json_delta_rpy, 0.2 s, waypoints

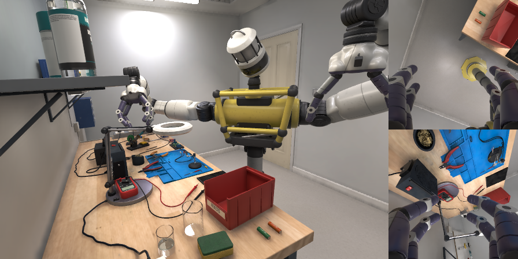R 512 -557 297, 42 39 -82, -46 87 18, 80, tips 29 -53 235, 29 53 234, -29 53 234, -29 -53 234. L 480 400 351, 0 0 -100, -17 -99 0, 202, tips 29 117 235, 29 -117 235, -29 -117 235, -29 117 235. Camera 1323 228 498, -86 -45 -23, -45 89 -6

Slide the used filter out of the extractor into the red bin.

{"right": {"position": {"x": 6.3, "y": 5.5, "z": -9.3}, "rotation": {"roll": -2.0, "pitch": 0.4, "yaw": 2.5}, "thumb": {"thumb_x": 0.0, "thumb_y": -0.5, "thumb_z": -0.2}, "index": {"index_x": 0.0, "index_y": 0.4, "index_z": 0.1}, "middle": {"middle_x": 0.0, "middle_y": 0.4, "middle_z": 0.1}, "ring": {"ring_x": 0.0, "ring_y": -0.4, "ring_z": 0.1}}, "left": {"position": {"x": 0.0, "y": 0.0, "z": 0.2}}}
